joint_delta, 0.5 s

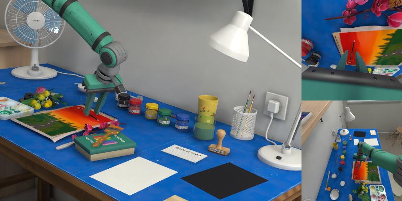R joints 36 93 127 83 97 80 27, 412 -514 32, 43 26 -87, -52 86 0, 30. Camera -1322 -628 602, 96 -5 -29, -3 -100 8

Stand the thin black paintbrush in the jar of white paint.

R500496502498503497499500
